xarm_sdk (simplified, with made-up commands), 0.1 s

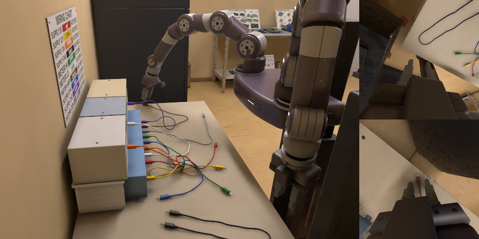R 484 -556 854, 23 -20 -95, -66 -75 0, 30. L 200 444 957, -10 -18 -98, 41 -90 12, 32. Base. Camera 551 933 1415, -15 -89 -43, -99 16 1
right.set_servo_cartesian([484.4, -555.9, 853.7, -179.9, -18.1, -41.4])
right.set_gripper_position(270)
left.set_servo_cartesian([200.3, 444.3, 956.8, 173.1, 9.5, 23.2])
left.set_gripper_position(286)
base.move(0.0, 0.0, 0.0)

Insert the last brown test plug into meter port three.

right.set_servo_cartesian([486.5, -555.5, 845.8, -179.9, -18.1, -41.4])
left.set_servo_cartesian([200.3, 444.2, 956.8, 173.0, 9.5, 23.2])
